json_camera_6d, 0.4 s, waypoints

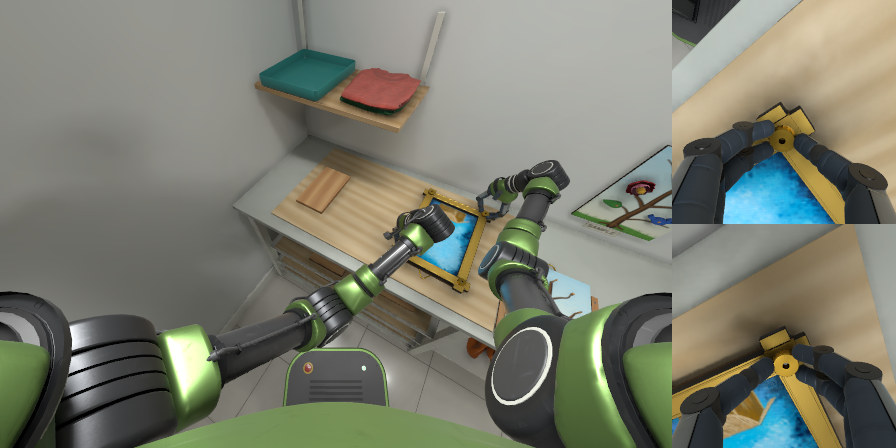R 578 -45 862, 3 60 80, 61 63 -49, 17, tips 0 -18 144, 12 16 146, -12 18 146. L 222 82 775, 1 61 79, -30 -75 58, 17, tips 0 18 145, 12 -17 146, -12 -16 146. Base. Head 0 55. Camera 1538, 0 -57 -82
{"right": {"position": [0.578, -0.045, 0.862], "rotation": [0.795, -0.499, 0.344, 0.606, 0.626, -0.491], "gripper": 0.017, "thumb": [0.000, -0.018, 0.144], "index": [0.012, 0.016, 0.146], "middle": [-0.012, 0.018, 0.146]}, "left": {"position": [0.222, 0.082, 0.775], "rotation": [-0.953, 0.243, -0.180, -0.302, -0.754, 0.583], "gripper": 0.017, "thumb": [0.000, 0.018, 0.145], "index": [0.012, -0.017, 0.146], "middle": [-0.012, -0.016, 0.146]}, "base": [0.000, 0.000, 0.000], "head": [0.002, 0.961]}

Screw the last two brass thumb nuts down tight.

{"right": {"position": [0.579, -0.047, 0.862], "rotation": [0.987, 0.129, -0.094, -0.160, 0.791, -0.591], "gripper": 0.003, "thumb": [0.000, -0.016, 0.144], "index": [0.012, 0.016, 0.145], "middle": [-0.012, 0.017, 0.145]}, "left": {"position": [0.223, 0.080, 0.775], "rotation": [-0.877, -0.398, 0.270, 0.481, -0.698, 0.531], "gripper": 0.003, "thumb": [0.000, 0.016, 0.144], "index": [0.012, -0.016, 0.145], "middle": [-0.012, -0.016, 0.145]}, "base": [0.000, 0.000, 0.000], "head": [0.001, 0.960]}
